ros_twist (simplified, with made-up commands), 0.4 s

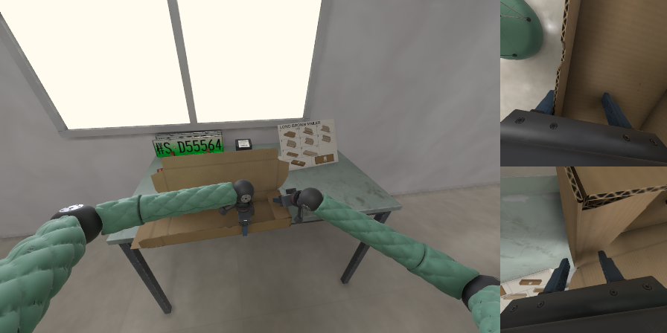R 765 -248 929, 72 30 -62, -29 95 12, 54. L 677 -58 873, 4 1 -100, 100 4 4, 71. Base. Camera 147 -15 1537, 83 -11 -55, -14 -99 0

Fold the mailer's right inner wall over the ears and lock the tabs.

right_twist: {linear: {x: -0.039, y: 0.011, z: -0.007}, angular: {x: -0.03, y: 0.29, z: -0.52}}
right_gripper: {position: 0.050}
left_twist: {linear: {x: 0.000, y: 0.000, z: 0.000}, angular: {x: 0.00, y: 0.00, z: 0.00}}
left_gripper: {position: 0.069}
cmd_vel: {linear: {x: 0.000, y: 0.000}, angular: {z: 0.000}}
